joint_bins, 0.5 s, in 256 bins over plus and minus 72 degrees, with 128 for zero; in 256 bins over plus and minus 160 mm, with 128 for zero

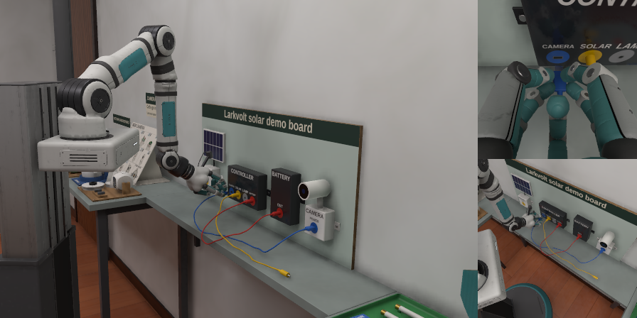R joints -59 54 125 31 -55 141, 422 407 107, 72 40 -57, -9 -76 -64, 24, tips 0 -20 146, 19 -6 147, 12 14 149, 13 -17 93, -8 -6 146. Torso joints 871. Base. Camera 492 -1299 567, 0 98 -19, 100 0 1

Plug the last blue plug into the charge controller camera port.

124 129 125 140 129 113 13 128 128 128 128 128 128 128 128 128 128 128 128 128 128 128 128 128 128 128
